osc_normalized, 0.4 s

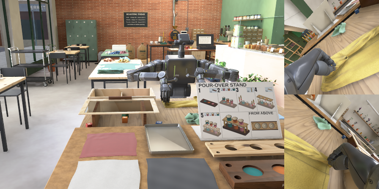R 587 -189 845, 23 2 -97, 97 4 23, 0, tips 14 43 124, 22 52 126, 2 50 127, -12 47 122, -27 49 109. L 508 94 864, 24 1 -97, -97 -4 -24, 0, tips 14 -41 125, 21 -52 126, 3 -49 126, -12 -47 122, -27 -49 110. Base. Camera 2424 -431 1391, -97 2 -26, 2 100 0

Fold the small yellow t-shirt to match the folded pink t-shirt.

[-0.019, -0.001, -0.071, 0.000, -0.026, -0.001, 1.00, 0.000, 0.000, 0.000, 0.000, 0.000, 0.000, 0.000, 0.000, 0.000, 0.000, 0.000, 0.000, 0.000, 0.000, 0.000, -0.039, -0.003, -0.147, -0.002, -0.037, 0.000, 1.00, 0.000, 0.000, 0.000, 0.000, 0.000, 0.000, 0.000, 0.000, 0.000, 0.000, 0.000, 0.000, 0.000, 0.000, 0.000, 0.000, 0.000, 0.000]
